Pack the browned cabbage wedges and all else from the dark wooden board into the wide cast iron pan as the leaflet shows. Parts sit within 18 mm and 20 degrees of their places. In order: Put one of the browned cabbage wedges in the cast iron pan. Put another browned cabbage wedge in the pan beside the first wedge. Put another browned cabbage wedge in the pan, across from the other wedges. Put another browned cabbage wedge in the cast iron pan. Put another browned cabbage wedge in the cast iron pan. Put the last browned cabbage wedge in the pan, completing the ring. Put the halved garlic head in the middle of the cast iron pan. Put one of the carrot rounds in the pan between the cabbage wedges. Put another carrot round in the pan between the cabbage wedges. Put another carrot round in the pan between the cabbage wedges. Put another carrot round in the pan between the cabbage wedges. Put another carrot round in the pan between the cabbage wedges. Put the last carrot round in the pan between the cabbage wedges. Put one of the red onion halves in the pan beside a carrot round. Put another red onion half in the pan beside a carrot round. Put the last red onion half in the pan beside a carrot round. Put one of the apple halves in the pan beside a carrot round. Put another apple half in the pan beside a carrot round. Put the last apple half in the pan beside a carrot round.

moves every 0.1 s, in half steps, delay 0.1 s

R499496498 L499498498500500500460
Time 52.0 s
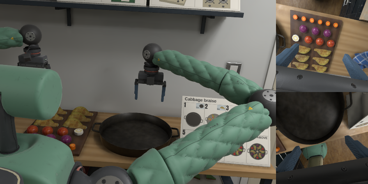C521 R522615517500600500600500491110e608579427 L391602518500600500400500509110e278566465

R506490493 L503508503500498500460
R517480485 L510522513500494500460
R536468473 L522542529500478500463
R555454462 L533562544502456499500e536502541
R570448455 L540576550502438499500e544500544
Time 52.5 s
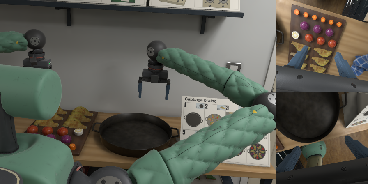C521 R529609512500600500600500491110e611581420 L396612524500600500400500492067e282567470

R574448451 L541578551502428499500e549502548
R575452448 L541578551500424500500e552504551
R575452448 L540580554500422500500e556504551
R575458448 L540580554502424499500e558508550
R577460447 L538578555502424499500e561510551
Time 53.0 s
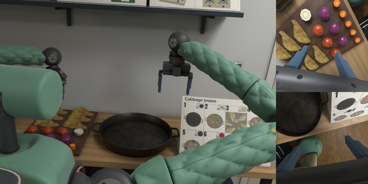C521 R550597499500600500600500491110e619588403 L408634539499600499429499429067e295567482

R571468452 L535570548502432499500e557510547
R555478462 L527554536502448499500e546510538
R544482467 L520544530502456499500e541508532
R540482468e506500464 L518544529502458499500
R539486471e503490459 L519540527502468499500
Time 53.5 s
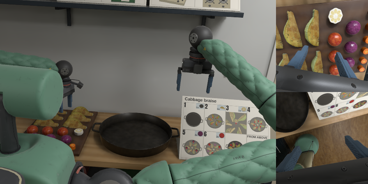C521 R566592489500600500600500491110e622593391 L416650550500600500473500404067e307568490

R538486472e502488462 L518536525502478499500
R536488473e501488464 L520534524502484499500
R534488473e500488467 L517532523500488500500
R529488478e498488472 L513528518500494500500
R521490484e498488481 L508520512
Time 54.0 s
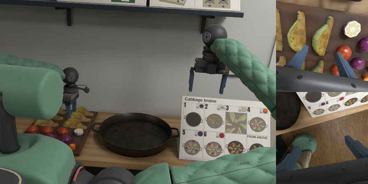C521 R577589482500600500600500491110e623591380 L421660556499600500487500401067e314571496

Re497490495
R498494496 L497498499502500499500
hold
hold
hold
L499496498
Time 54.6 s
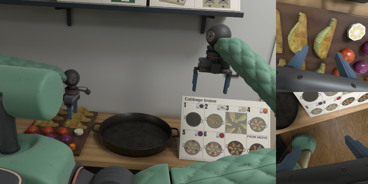C521 R578589481500600500600500491110e623591378 L421661557500600500487500401067e315572496

R496494495 L497494497
L497494497
hold
R497496497
hold
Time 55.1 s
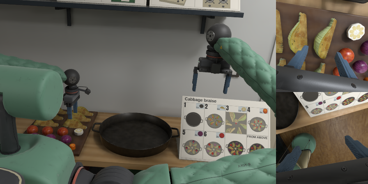C521 R578588481500600500600500491110e623591378 L421661557500600500487500401067e315572496

hold
L499508498
L499522498
L497536499499498498500
L497544499
L499546498500500500500
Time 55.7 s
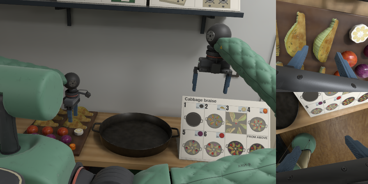C521 R578588481500600500600500491110e623590378 L421668557500600500488500401067e315576498

L499544498e517522518
L498534496
L498520496
L497510497
L497504499
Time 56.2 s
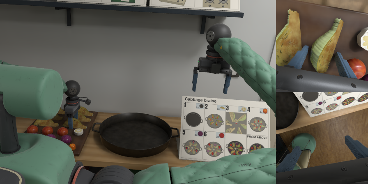C521 R578588481500600500600500491110e623590378 L422676557500600500488500401067e316579500

hold
hold
L497504499500500500479
hold
hold
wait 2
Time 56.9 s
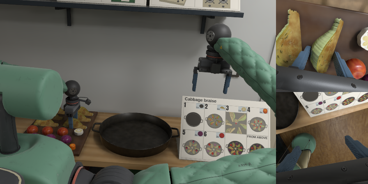C521 R578588481500600500600500491110e623590378 L422676557500600500488500401053e316579500

hold
hold
L497504497500500500492
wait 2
L497484497
L500462496
L515434489
L534422478500496500500e528464498
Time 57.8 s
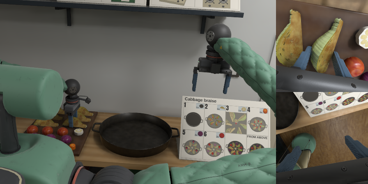C521 R578588481500600500600500491110e623590378 L422671557500600500488500401052e316576499

L559438462500482500500e551462505
L580466450500468500500e568466513
R497498499 L591486445500458500500e581470518
L590494448499452498500e583474519
L590498446499450498500
